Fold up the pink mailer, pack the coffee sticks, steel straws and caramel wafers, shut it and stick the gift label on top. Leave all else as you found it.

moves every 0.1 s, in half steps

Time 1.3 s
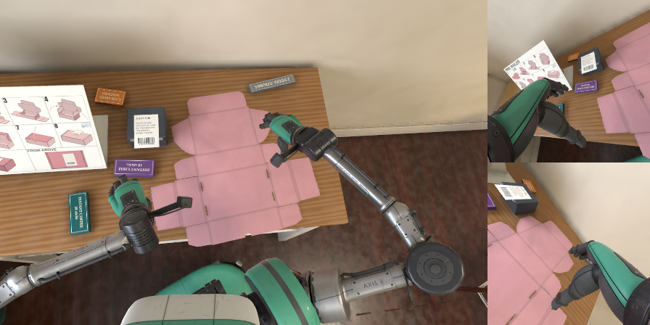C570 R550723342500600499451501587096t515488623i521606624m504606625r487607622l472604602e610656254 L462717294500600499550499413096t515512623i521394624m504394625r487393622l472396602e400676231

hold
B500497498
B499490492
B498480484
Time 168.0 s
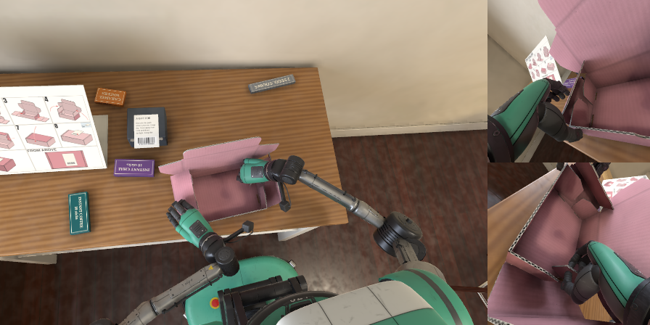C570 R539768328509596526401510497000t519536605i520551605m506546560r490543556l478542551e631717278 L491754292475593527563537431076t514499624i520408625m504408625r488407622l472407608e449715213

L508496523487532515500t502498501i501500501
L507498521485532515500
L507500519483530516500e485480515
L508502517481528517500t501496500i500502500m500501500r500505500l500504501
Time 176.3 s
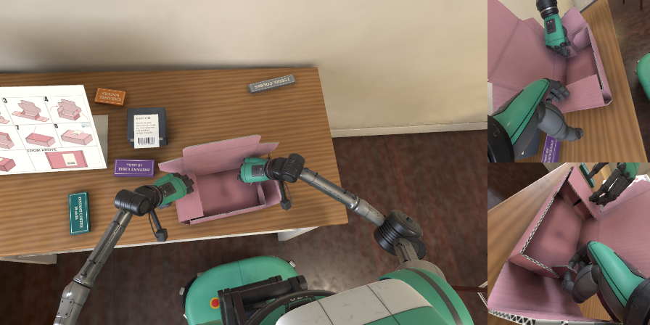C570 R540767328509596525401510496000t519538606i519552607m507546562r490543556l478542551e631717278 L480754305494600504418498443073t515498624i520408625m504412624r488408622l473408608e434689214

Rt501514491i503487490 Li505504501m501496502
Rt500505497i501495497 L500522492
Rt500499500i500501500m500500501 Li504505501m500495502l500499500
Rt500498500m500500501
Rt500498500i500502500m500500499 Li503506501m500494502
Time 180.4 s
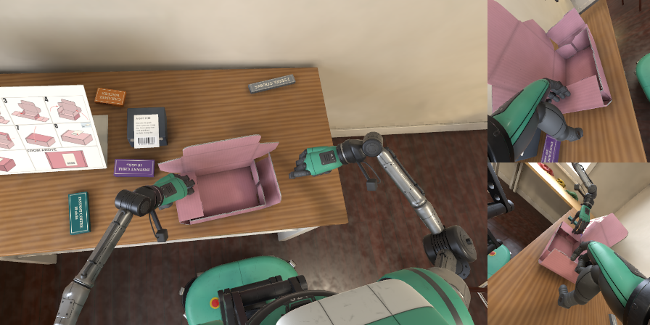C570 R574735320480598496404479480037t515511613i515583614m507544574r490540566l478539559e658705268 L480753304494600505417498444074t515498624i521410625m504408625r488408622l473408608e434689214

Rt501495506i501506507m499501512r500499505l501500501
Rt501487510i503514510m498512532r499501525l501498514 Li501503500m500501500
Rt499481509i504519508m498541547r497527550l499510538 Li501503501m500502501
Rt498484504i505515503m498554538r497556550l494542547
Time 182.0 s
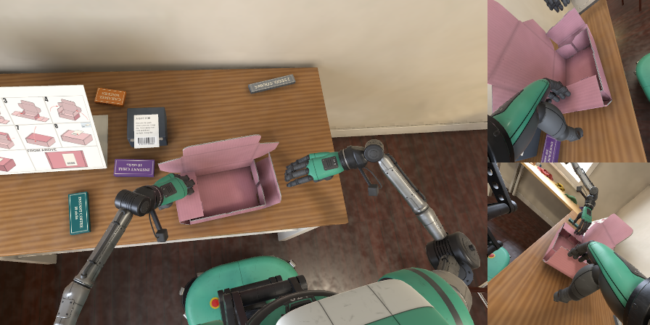C570 R576740318475597495406474480082t515501625i521597626m504599625r488598622l472597606e660706264 L480753304494600504417498444073t515498624i521410626m504408625r488408622l473408608e434689214

R507518496499498504500t500501499i500498499m500495500r500495500l500497501 Li502500500m500505500
R505516495499500504500t500499499m500495500l500498501
R505516495497500503500i500497500m500495500r500495500
R503516497499498504500t500503500i500495500m500495500r500496500l500497501
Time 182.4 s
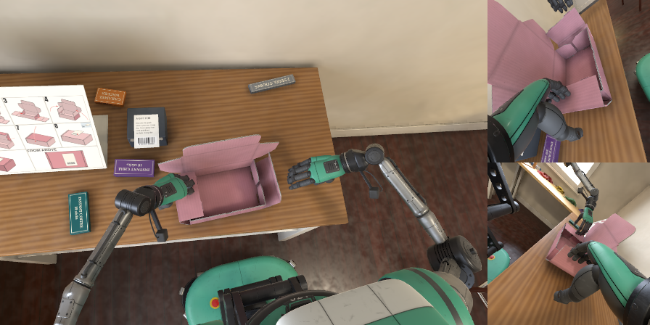C570 R578743316472596494407471479078t515500625i521595625m504593625r488593622l472595607e661707261 L480753304494600504417498444073t515498624i521410625m504409625r488408622l473408608e434689214

R501518496499498504500t500504500i500495500m500495500r500495500l500497501
R499520498499500504500t500504500m500495500l500497501
R495520496498500506500t500504500i500495500m500495500r500495500l500495501
R490522497498500506500t500504500i500495500m500496500 Li501499500
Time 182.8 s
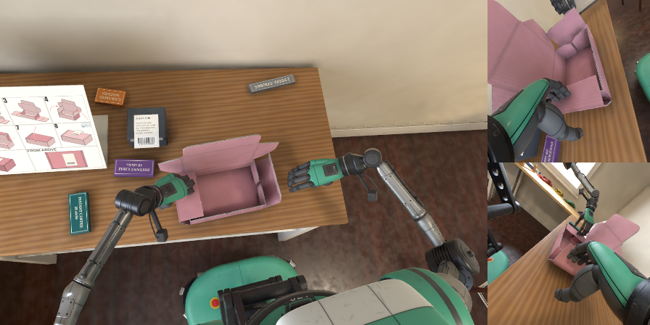C570 R577748315468594493408467479068t515505625i521588625m504587625r488588622l472589609e661709260 L480753304494600504417498444073t515498624i521410625m504409625r488408622l473408608e434689214

R488522499498500506500t500504500i500495500m500495500r500495500l500494501
R486524498498500506500t500504500i500496500
R486524498499500504500t500504500i500495500m500495500r500495500l500495500 Lm499505501
R486524498499500504500t500504500i500495500
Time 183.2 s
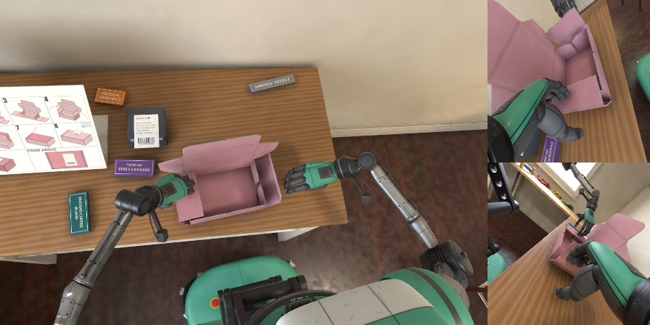C570 R575752315464593492409464479057t515510625i521582625m504582625r488582622l472583609e659712259 L480754304494600504417498444073t515498624i521410625m504409625r488408622l473408608e434689214

R482522499498500506500t500504500i500495500m500495500r500495500l500496500 Li502499501
R472520496498500508500t500504500m500497500
R460512493498500508500t500504500 Li502498501
R447496489t500508499i500496499m500498499
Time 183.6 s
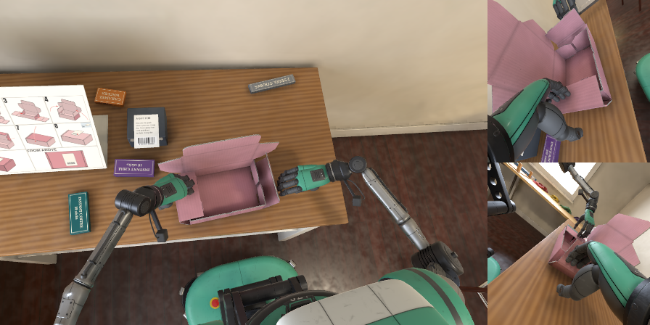C570 R568756313460591491411459480049t515515625i520578625m504578625r488579622l472581609e655716258 L480753304494600504417498444073t515498624i521410626m504409626r488408622l473408608e434689214

R435486488t501515498i500491499m500495499e481508515 Li502498500
R427488486501500496500t499500500i501500500m500501500 Lm500505500
R428496484t499496501m500501501
R432506485i501506501m500503501
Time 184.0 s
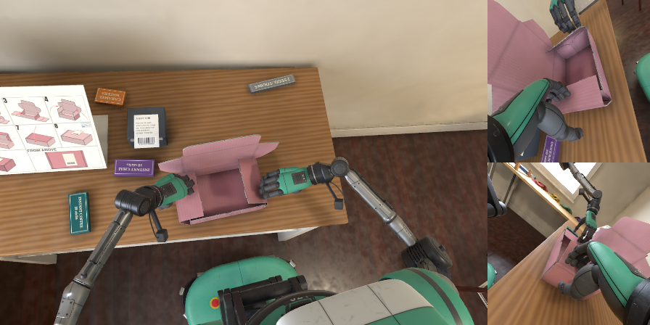C570 R553754310461592491411460479043t515518625i521575625m504577625r488579622l472581609e650718262 L480753304494600504417498444073t515498624i521410626m504409625r488408622l473408608e434689214

R439512487501502496500t500498500m500499500r500499500l500499500 Li502497499
R445516489503502488500
R460514493503500488500i500499500
R480506498m500500501
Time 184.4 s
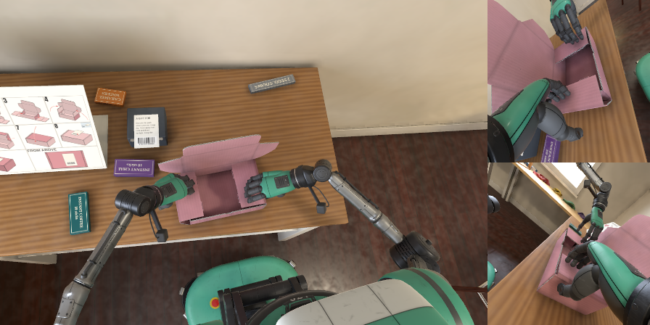C570 R544757308467594493408466479047t515515624i522577625m504576625r488578622l472580609e643721265 L480754304494600504417498444073t515498624i521409625m504409625r488408622l473408608e434689214

Rm500501501
Rr500498500l500498500 Li502498501
Rt500507500i499497500m500499500r500494500l500494500
R496506501500500492500t501513498i499494499m500497499
R494510500505500476500t501521497i499491499m500495499
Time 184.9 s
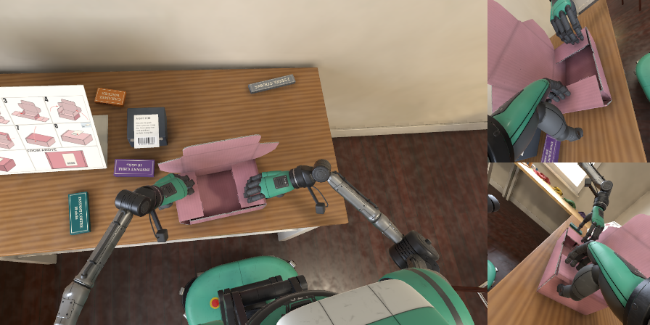C570 R544757308469595493407469479045t515515624i521574625m504576625r488573622l472575609e643720266 L480753304494600504417498444073t515498624i521409626m504409625r488408622l473408608e434689214

R494514500507500467500t502526495i500490498m500494498
R492516500505500466500t502522496i500493499 Li502497500m501505500
R492520500497498468500t502526493i500491498m500496499 Li502497500
R491526502487498473500t501521495i500493499m500498500
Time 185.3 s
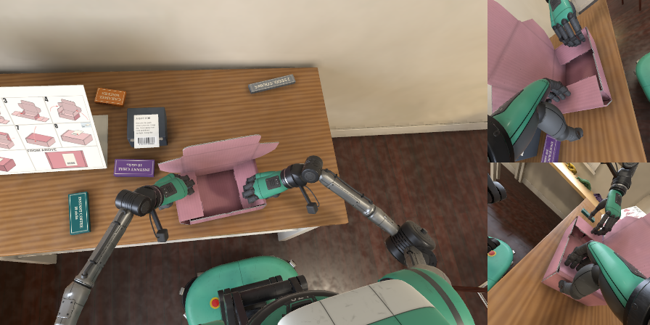C570 R545759308493600496403493478031t515523623i521568624m504570624r488572622l472574609e639718272 L480753304494600504417497444073t515498624i521409626m504410625r488408622l473408608e434689214

R493526504477498479500t503528491i500490497m500496499
R495520505470498487500t502527491 Lm500503501
R496516505469498493500t503533488i500487496m500492498r500498500l500498500
R498512506468500497500r500493500l500493500
